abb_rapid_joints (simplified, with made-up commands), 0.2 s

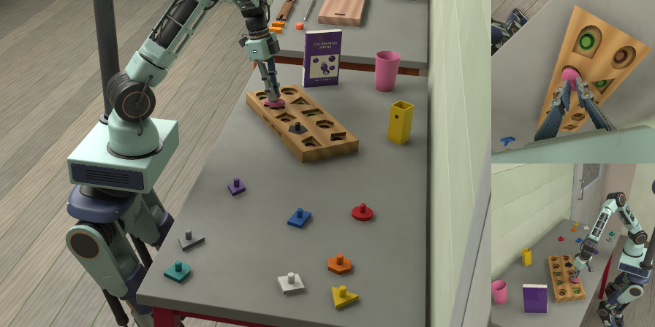R joints -36 36 40 97 -45 61 112, 323 439 991, 26 -8 -96, 31 95 0, 14. Torso joints 377. Base. Camera 677 -1547 1949, -19 84 -52, 98 22 1
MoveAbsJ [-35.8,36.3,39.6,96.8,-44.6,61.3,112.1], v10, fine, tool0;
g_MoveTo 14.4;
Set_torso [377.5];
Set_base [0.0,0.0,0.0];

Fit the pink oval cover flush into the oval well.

MoveAbsJ [-36.3,37.0,39.2,96.5,-44.8,61.5,112.3], v20, fine, tool0;
g_MoveTo 10.7;
Set_base [-0.1,0.0,0.0];
